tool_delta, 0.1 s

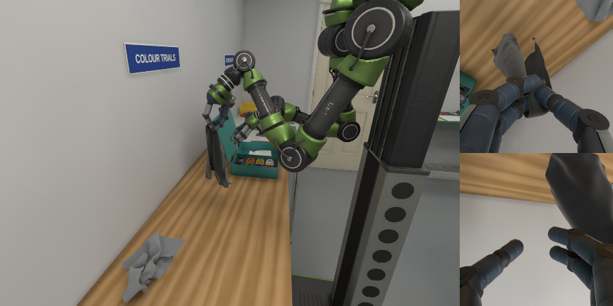R 18 362 1046, -73 67 -17, 20 -3 -98, 27, tips 0 -23 145, 12 21 146, -12 21 146. L -59 242 845, -21 97 13, -87 -12 -48, 0, tips 0 6 146, 12 -4 147, -12 -4 148. Base. Camera 1494, 0 38 92, 100 0 0

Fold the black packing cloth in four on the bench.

R500500499500500500501t500499501i500500500m500500500 L500500500t500477487i500518491m500521489 B500500500
